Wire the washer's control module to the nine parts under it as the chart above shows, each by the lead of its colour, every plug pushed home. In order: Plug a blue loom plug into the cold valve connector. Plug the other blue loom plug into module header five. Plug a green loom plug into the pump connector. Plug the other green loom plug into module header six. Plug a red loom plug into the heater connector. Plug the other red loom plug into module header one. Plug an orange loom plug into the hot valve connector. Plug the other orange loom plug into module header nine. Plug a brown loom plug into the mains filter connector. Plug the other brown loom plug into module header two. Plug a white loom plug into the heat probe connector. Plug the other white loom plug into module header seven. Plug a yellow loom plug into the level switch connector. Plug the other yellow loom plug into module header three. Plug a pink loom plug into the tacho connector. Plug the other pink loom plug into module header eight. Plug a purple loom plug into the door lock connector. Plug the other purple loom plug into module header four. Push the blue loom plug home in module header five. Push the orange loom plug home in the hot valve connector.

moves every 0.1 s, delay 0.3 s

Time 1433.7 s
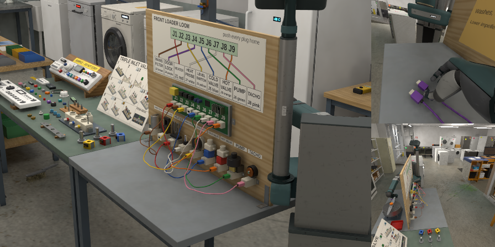C519 R591741823547587489477500403018t515523624i515569625m506543575e598668778

hold
hold
Rt500506500i500496500
hold
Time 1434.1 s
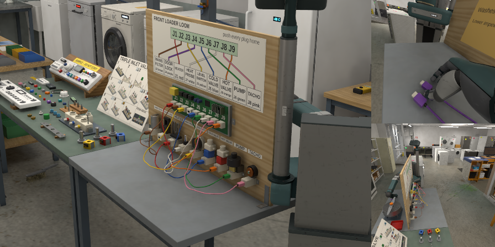C519 R594743822547588488475500403018t515524624i515569625m506543575e599665778

Rt500506500i500496500
Rt500505500i500496500
Rt500504500i500496500
Rt500505500i500496500
Rt500502500
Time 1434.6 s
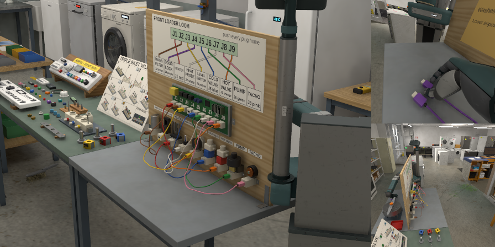C519 R594743822547588488475500403011t515529624i515566625m506543574e599665778

Rt500504499i500497499m500500499
Rt501507498i501493498m500500497
Rt501510497i502490497
Rm500500497
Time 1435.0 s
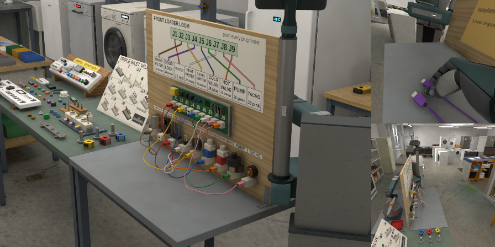C519 R594743822547588488475500403006t515532625i515563626m506543574e599665778

R501500500t501510497i501489497m500500497
R501500500500501500500m500500497
R502500501m500500497
R502500501m500500497
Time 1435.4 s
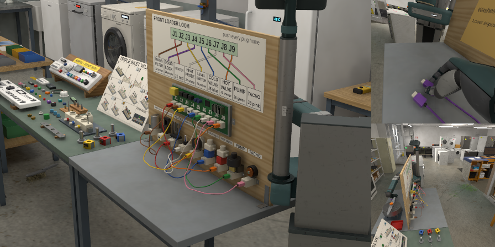C519 R594743822547588488475500403005t515533624i516562625m506543572e599665778

R502500501
Rm500500497
R501500500
Rm500500497
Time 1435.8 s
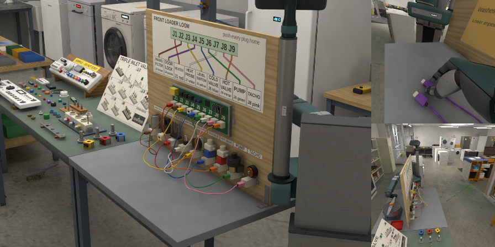C519 R595743822547587488475500403005t515533624i515562625m506544568e600666778

hold
hold
R500493500t502514495i502486495m500501499
R500484500501501500500t502515495i503485495
R502471498504501500500t502515495
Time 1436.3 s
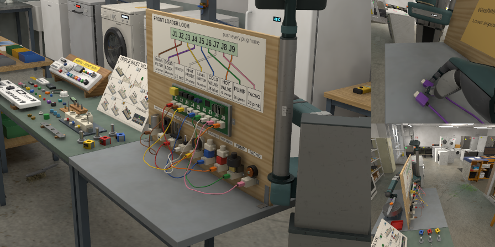C519 R595743822547588487474500403005t515533624i515562625m507544564e600666778

R503460496507503500500
R504451495512507498500
R504450494515512495500
R503455496517518492500
